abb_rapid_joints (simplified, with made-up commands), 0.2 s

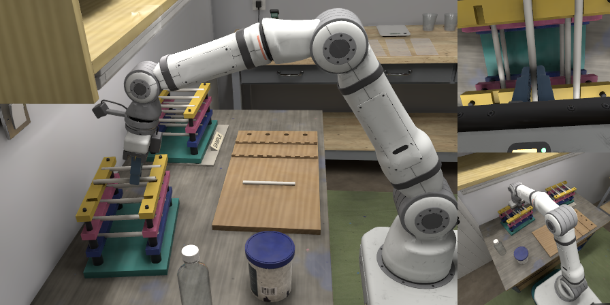R joints -2 24 83 2 59 -7, 674 24 168, 24 3 -97, 14 -99 0, 8. Torso joints 277. Base. Camera 307 855 706, 16 -86 -49, -99 -15 -6
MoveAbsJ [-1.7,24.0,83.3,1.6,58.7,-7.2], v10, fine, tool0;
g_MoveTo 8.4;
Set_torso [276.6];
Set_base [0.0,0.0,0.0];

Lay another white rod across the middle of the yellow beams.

MoveAbsJ [-1.8,25.5,81.9,1.3,60.8,-7.0], v30, fine, tool0;
g_MoveTo 0.4;
Set_base [-0.1,0.0,0.0];
